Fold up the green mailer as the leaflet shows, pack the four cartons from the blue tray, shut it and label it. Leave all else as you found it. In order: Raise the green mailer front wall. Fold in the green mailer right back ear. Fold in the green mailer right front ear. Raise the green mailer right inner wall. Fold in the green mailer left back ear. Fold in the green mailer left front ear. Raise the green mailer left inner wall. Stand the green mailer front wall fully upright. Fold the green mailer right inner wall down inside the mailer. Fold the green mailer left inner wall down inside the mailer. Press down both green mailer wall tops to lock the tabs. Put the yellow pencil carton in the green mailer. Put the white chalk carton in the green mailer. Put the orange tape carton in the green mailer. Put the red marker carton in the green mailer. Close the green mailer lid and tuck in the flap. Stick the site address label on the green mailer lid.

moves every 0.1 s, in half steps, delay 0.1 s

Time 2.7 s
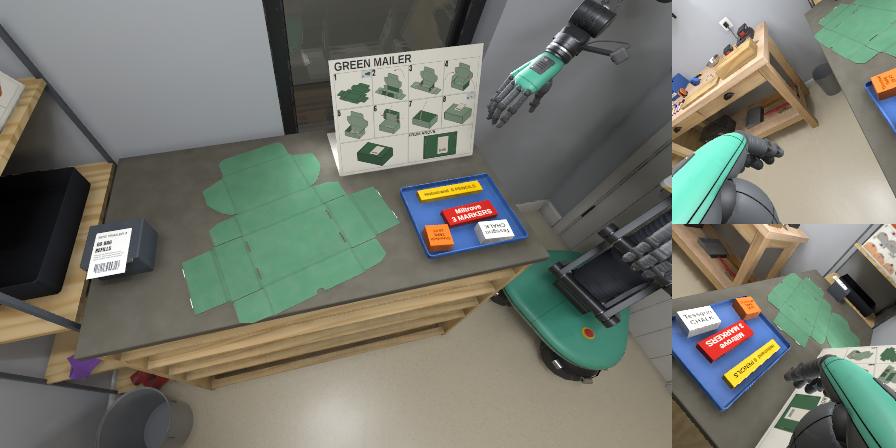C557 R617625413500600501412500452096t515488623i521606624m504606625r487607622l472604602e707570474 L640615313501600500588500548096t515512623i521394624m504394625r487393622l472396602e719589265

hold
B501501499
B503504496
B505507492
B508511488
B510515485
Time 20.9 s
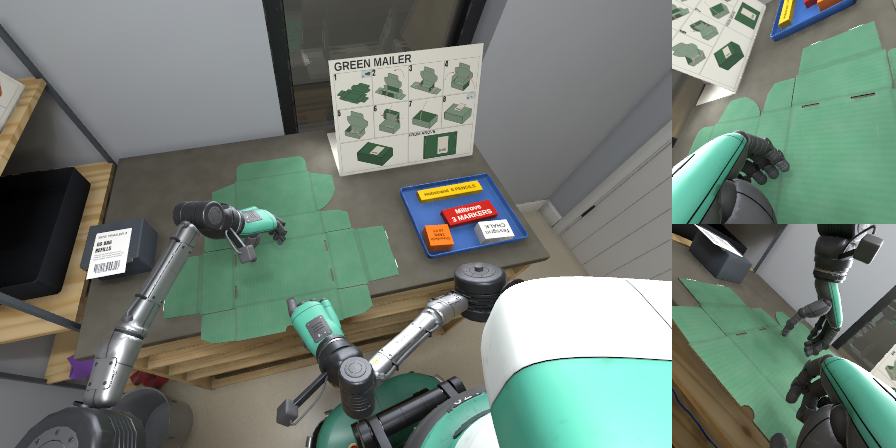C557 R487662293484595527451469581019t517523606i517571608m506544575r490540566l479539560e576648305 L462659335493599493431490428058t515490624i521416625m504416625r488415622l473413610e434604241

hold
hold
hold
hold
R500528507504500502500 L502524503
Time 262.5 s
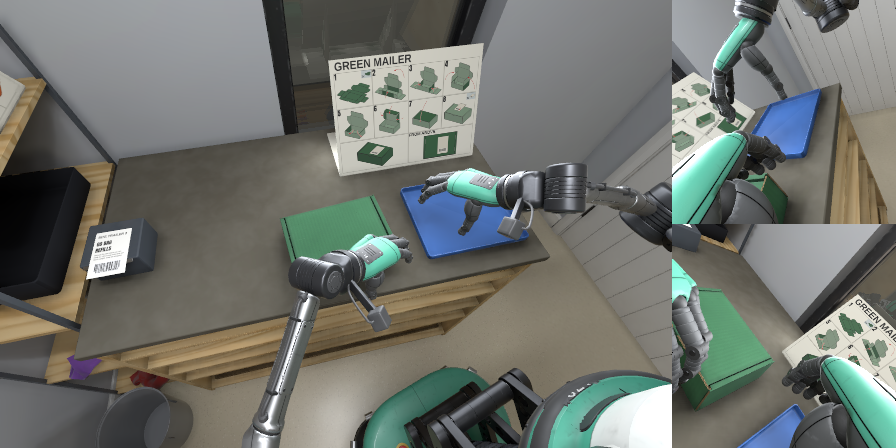C557 R559631341487599509430484570087t515496625i521598625m504598625r488598622l473595607e659621334 L529644311528596506432524431087t515505624i521402625m504402625r488401622l473405607e477628216

hold
hold
hold
hold
hold
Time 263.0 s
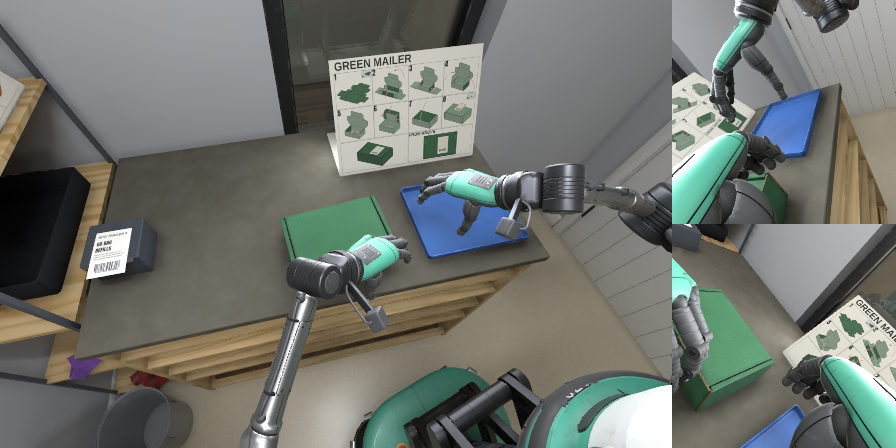C557 R559631341487599509430484570087t515496625i521598625m504598625r488598622l473595607e659621334 L529644311529596506432525431087t515505624i521402625m504402625r488401622l473405607e477628216

Li500499500
Lt500502500i499497500m500514498r500508500l499498499
Lt500505500i497495500m500540483r500535492l501517503
Lt500506499i495494499m501547464r501553470l505547493
Lt500505499m502534454r503545454l507555466
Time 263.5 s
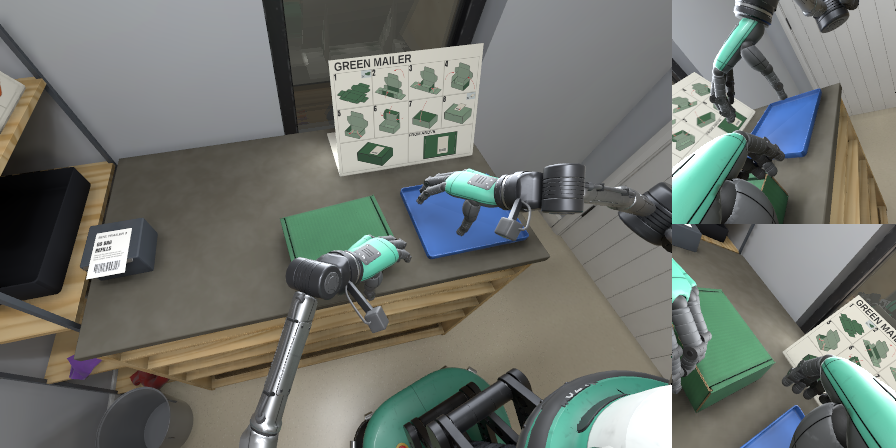C557 R559631341487599509430484570087t515496625i521598625m504598625r488598622l473595607e659621334 L529644311529596506432525431078t515509624i519397625m504433615r488427617l474417610e477628216

Lr502521456l503532453
Lr500504476l501508466
Li499498499r500500491l499499485
Ll501500496
R494502506499492498500 L476496498504494502500t500495501i500505501r501500499l501500497
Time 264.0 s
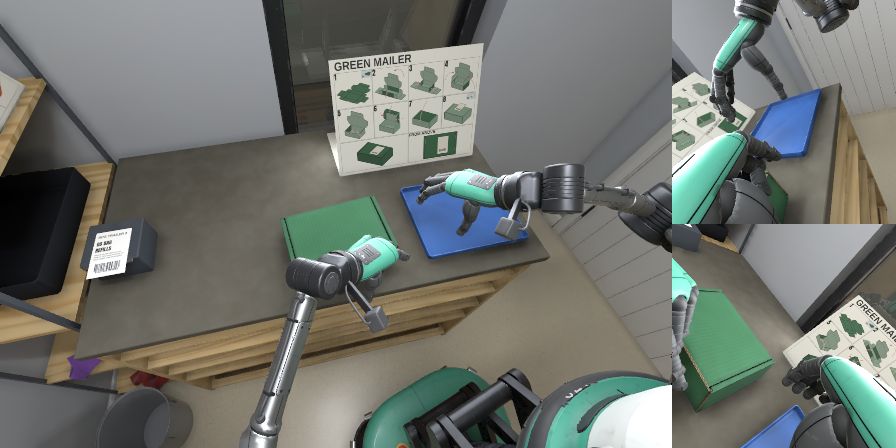C557 R559631341487599509430484570087t515496625i521598625m504598625r488598622l473595607e659621334 L529644311529596506432525431070t515512623i515397625m506456575r490460567l478462562e477628216

R487506517500478496500 L432490496508480509500t500489502i500510501
R481508526499466494500 L401488494513472513500t500485501i500510500
R478508530499464494500 L393486492514470515500t500488500i500507499
R476508531499464494500 L393486492515470517500t500490499i500508499
R476510533500464493500 L392486495515468517500t500489500i500511500
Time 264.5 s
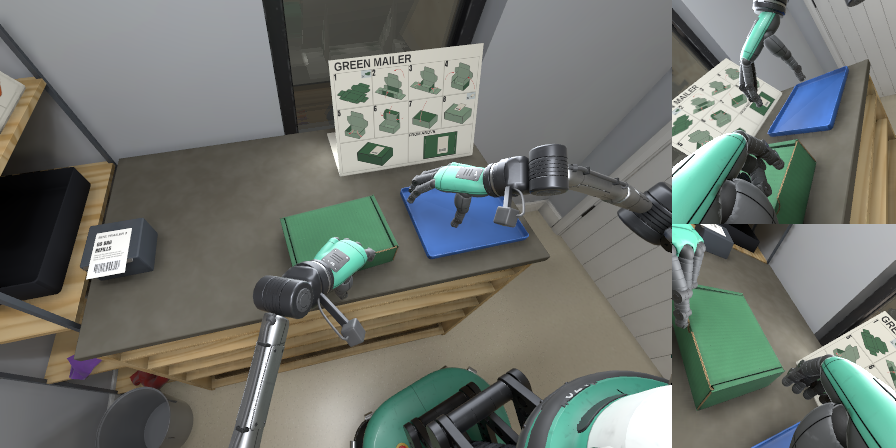C557 R555633345490599505417488554087t515496625i521598625m504598625r488598622l473595607e659621334 L510642310518597518443525422049t515497625i515410626m506456575r490460567l479461560e475620204

R476510533500462493500 L395488496514468515500t500488500i500512500
R473510533499462494500 L395488496514470515500t500488500i500512500
R472510531499464494500 L395488496514470515500t500491500i500505500
R470510532499464494500 L395488496514470515500t500498500i500505500
R470510532500464493500 L397492496514470515500t500498500i500504500
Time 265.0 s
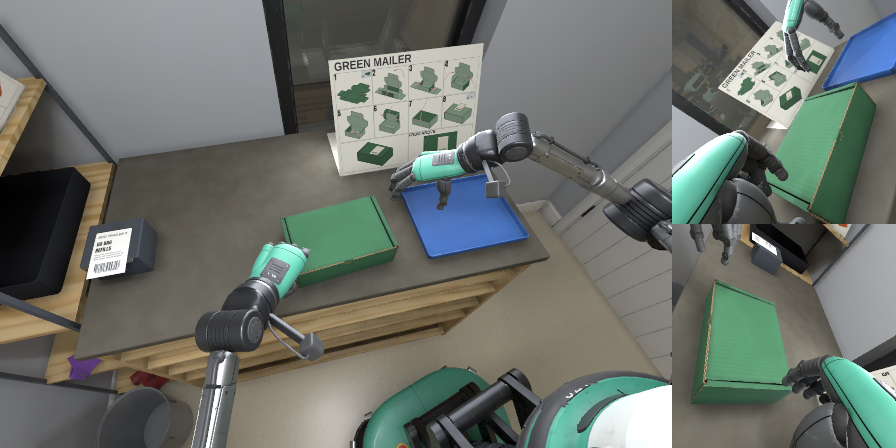C557 R547636355496600501402496519087t515496625i521598625m504598625r488598622l473595607e648619336 L477638310495594534465530411023t515480624i515425626m506456575r490460567l479461560e476599189

R470510535500464493500 L402494496514472515500
R476508526500472496500 L403496498514472515500t501488497i501512497m501500498r500500498l500499498
R488502512 L405498497514472515500t500499500i500502500m501500500r500500499l500499500
L407502497513472513500t500492499i500508499m500500498r500499498l500500499
L410500498513474513500t499504501i499495501m500500501r500500501l500500501
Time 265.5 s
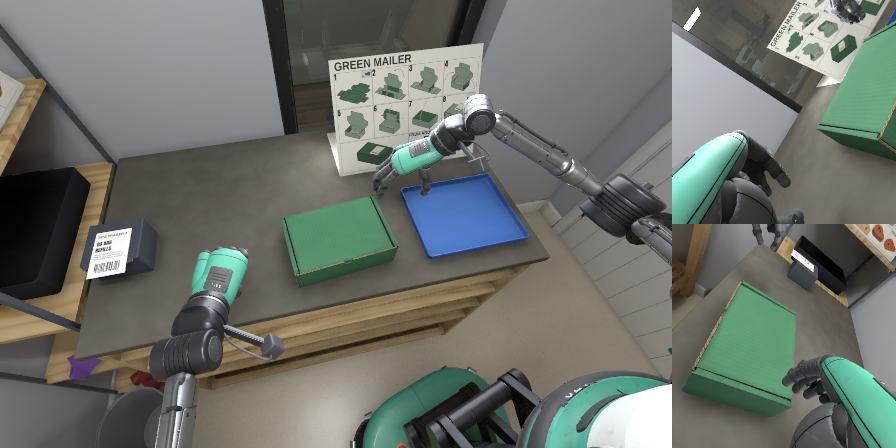C557 R542638361500600500400500496087t515496625i521598625m504598625r488598622l473595607e639618336 L450636309473587541484538409014t516474624i516433625m507457574r490460565l479461559e477593187

R502500499500500500500 L412502497513474513500
R500500500 L410504498513474513500
L410506498513474513500
L410506498513474513500
L411504500513472513500
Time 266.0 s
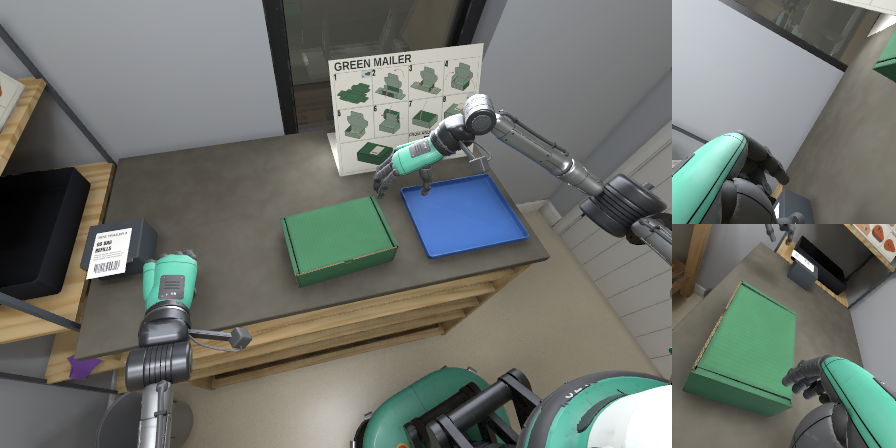C557 R542638361500600500400500496087t515496625i521598625m504598625r488598622l473595607e639618336 L425637308453578542500547412018t515477624i515430625m507457574r491460566l479461560e476602189

L409504501513472513500e498572527
L408506502513474513500
L408504502513474513500
L409506501513472513500
L409506501513472513500
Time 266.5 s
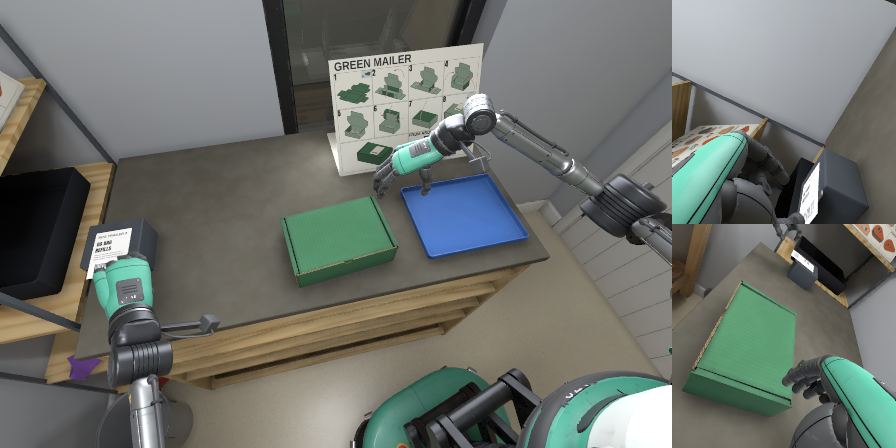C557 R542637361500600500400500496087t515496625i521598625m504598625r488598622l473595607e639618336 L400638308435567537514558420018t515477624i515430625m507457574r491460566l479461560e477622199

L430506500509478511500
L468502501
L494498501
hold
hold
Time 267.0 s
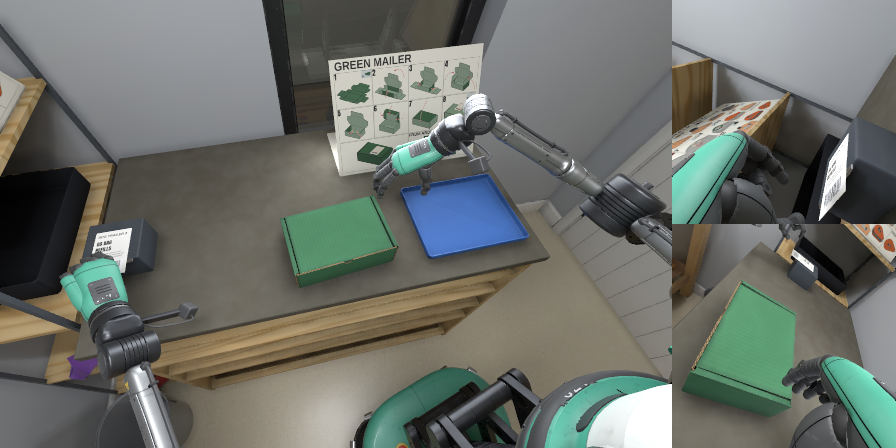C557 R542637361500600500400500496087t515496625i521598625m504598625r488598622l473595607e639618336 L389639308428561532520563425018t515477624i515430625m507457574r491460566l479461560e478629207

hold
L497526502500502500500
L494550501500504500500
L490558506500506500500
L484548512
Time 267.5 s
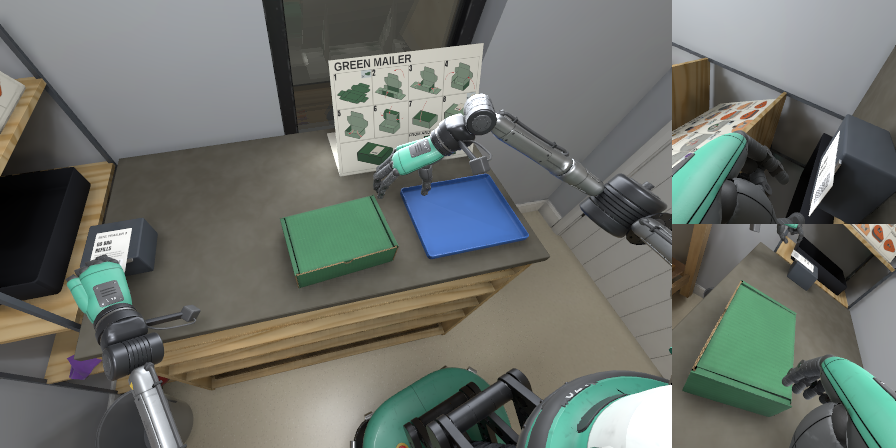C557 R542637361500600500400500496087t515496625i521598625m504598625r488598622l473595607e639618336 L388646308428561533518563424018t515477624i515430625m507457574r491460566l479461560e479631209

L480530521500502500500
L481514526500502500500
L484502524
L492502521
L498500513
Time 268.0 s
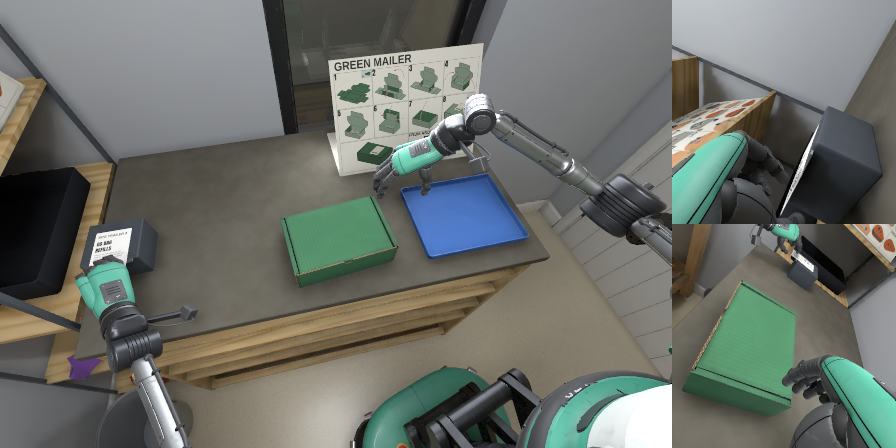C557 R542637361500600500400500496087t515496625i521598625m504598625r488598622l473595607e639618336 L383652314429561535517563424018t515477624i515430625m507457574r491460566l479461560e477629218

hold
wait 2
Lt500497500i500502500
Lt500495500i500504500
Li500504500
Lt500496500i500504500
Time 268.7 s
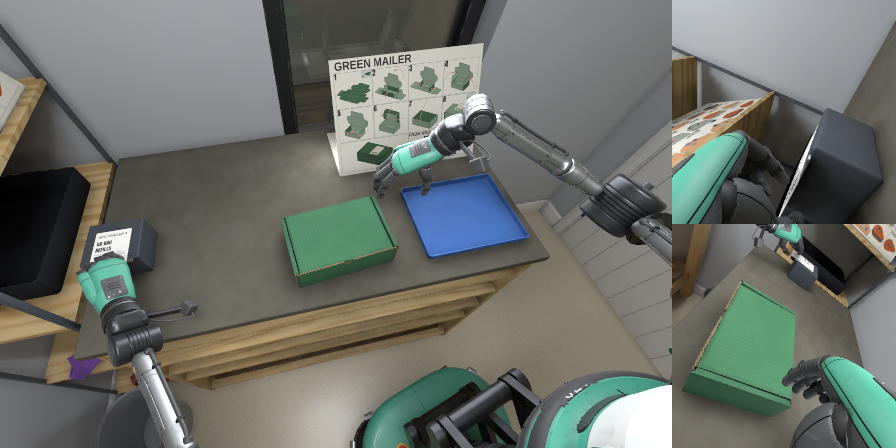C557 R542637361500600500400500496087t515496625i521598625m504598625r488598622l473595607e639618336 L383652315429561535517563424015t515474624i515432625m507457574r491460566l479461560e477629218

Lt500497500i500504500
Lt500497500i500504500
Lt500497500i500505500
Lt500496500i500505500
Lt500496500i500505500
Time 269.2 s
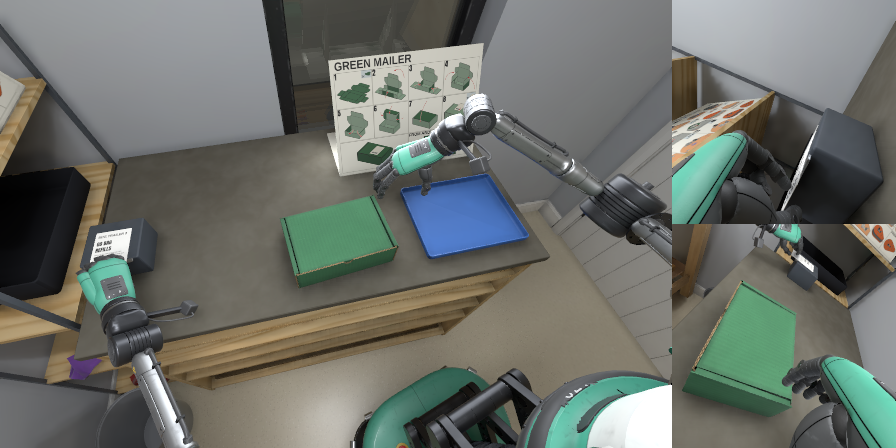C557 R542637361500600500400500496087t515496625i521598625m504598625r488598622l473595607e639618336 L383652315429561535517563424006t515469624i515439625m507457574r491460566l479461560e477629218

Lt500496500i501505500
Lt500496500i500501500
L500500500t500496500
Lt500495500
Lt500495500
Lt500495498i501507498m500500499r500500499l500500499
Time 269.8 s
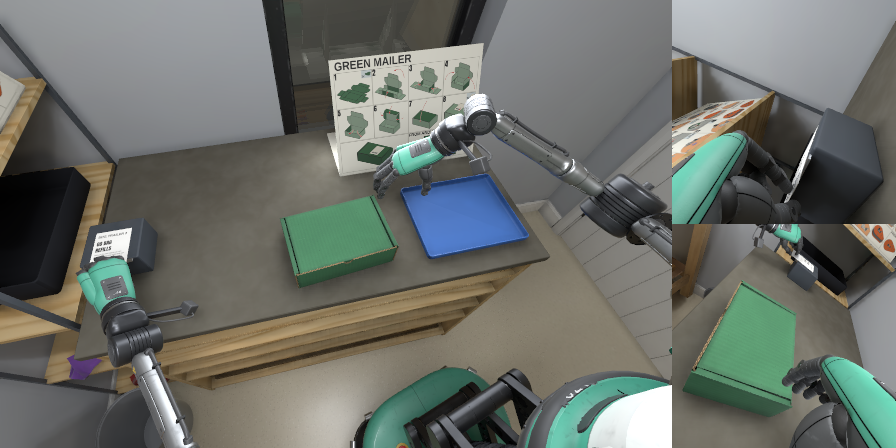C557 R542637361500600500400500496087t515496625i521598625m504598625r488598622l473595607e639618336 L383652315429561535517563424000t515464625i516441626m507456574r491460566l479461560e477629218

Lt501490496i502512496m500500497r500500497l500500497
L498498501t501486494i503516494l501500497
L501492495m500500497r500500497
L503484489m500500497r500500497l501499498
L509476483t502491497m500500497l500500498
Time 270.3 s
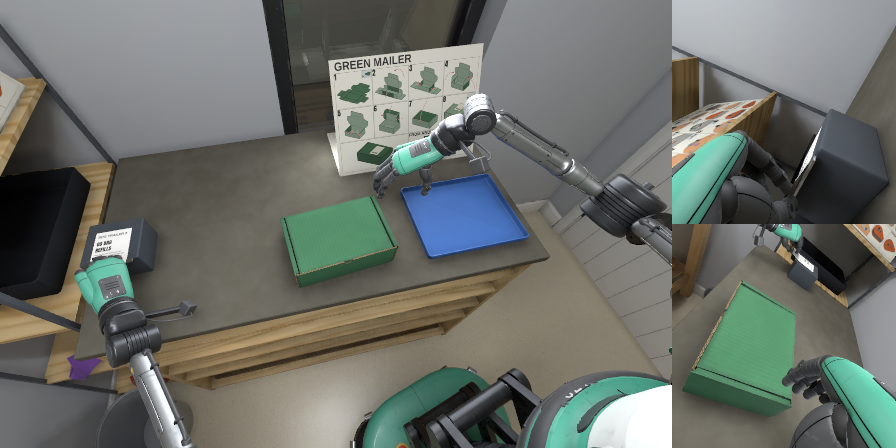C557 R542638361500600500400500496087t515496625i521598625m504598625r488598622l473595607e639618336 L383650315429561535517563424000t515458623i516443625m507456570r491460562l479460556e477628217

L515466475i502515494m500500497r499500497l500500498
L519458470t500495498i501510496m500500497l500500498
L523456472t500499500i501504499m500500497r500499497l500499498
L530450472t501500500i500502500m500500497l500499498
L539444472t500499500m500499498
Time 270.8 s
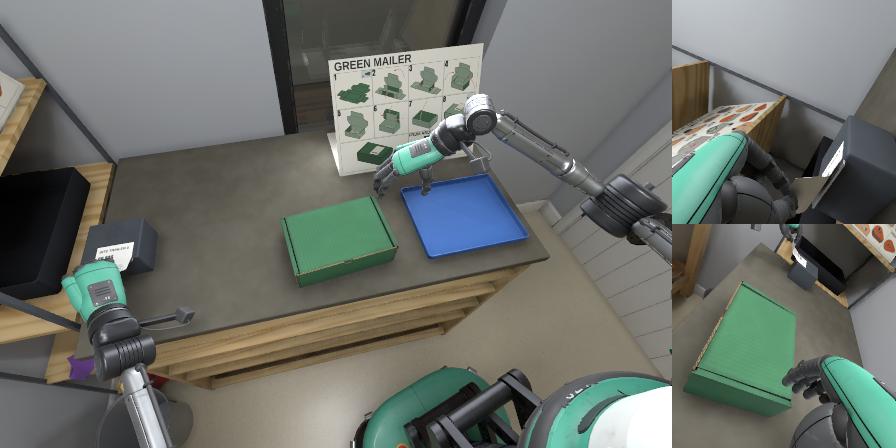C557 R542637361500600500400500496087t515496625i521598625m504598625r488598622l473595607e639618336 L388639307429561535517563424000t516459623i517447624m507456566r490460558l479459553e477626205

L553438472501500502500t500498499i500502499r499498499
L570438481503500501500t501496498i501504498l500499499
L587456501505498501500t501494498i501505498m500500499
L596474519508498502500t501493498i501506498r500499499
L600486526510496501500t501492498i501508497
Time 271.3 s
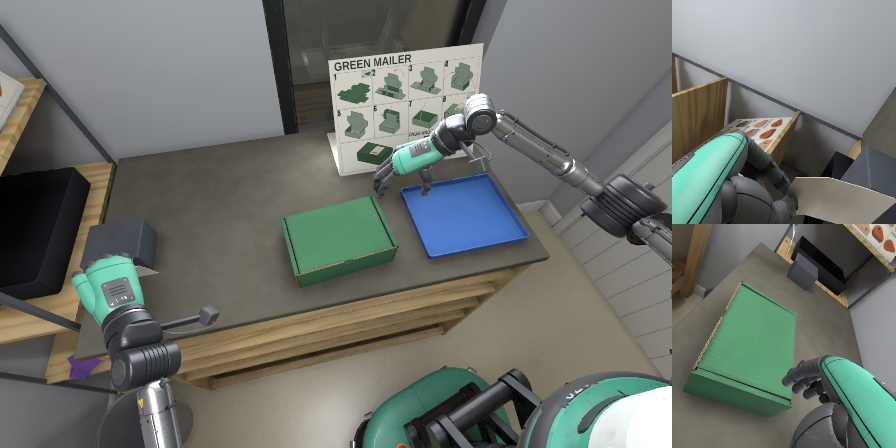C557 R542637361500600500400500496087t515496625i521598625m504598625r488598622l473595607e639618336 L408627306428558537516566427000t516459623i517447624m507455564r490458557l478458552e481628194

L602488530510496501500t501491497i501509496m500500499
L602490530508498502500
L605492530509498504500t501493497i501508497l500500499
L605496530509498504500t501497499i501504499e535556530
L603500531508498502500t501498499i501503499e536552532
